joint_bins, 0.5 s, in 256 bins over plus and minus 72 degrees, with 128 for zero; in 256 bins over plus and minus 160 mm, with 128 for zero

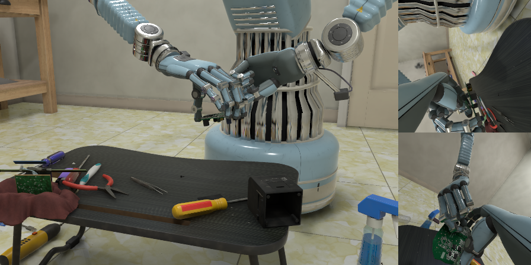R joints 96 43 -96 93 -12 3 83, 555 153 407, -5 23 -97, 17 96 22, 107, tips 16 27 127, 25 151 127, 6 150 127, -11 146 122, -28 149 106. L joints 84 90 -107 109 30 32 -52, 536 177 423, 83 -28 -49, 40 90 18, 0, tips 17 -74 127, 18 -104 127, 6 -70 80, -10 -63 70, -21 -60 62. Torso joints 14. Camera 1192 594 561, -77 -59 -25, -61 79 0

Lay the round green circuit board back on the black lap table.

128 128 128 128 128 128 128 216 128 128 128 128 128 128 128 128 128 128 128 128 128 128 128 127 126 128 126 128 128 128 0 128 128 128 128 128 128 128 129 129 128 128 128 128 128 128 128
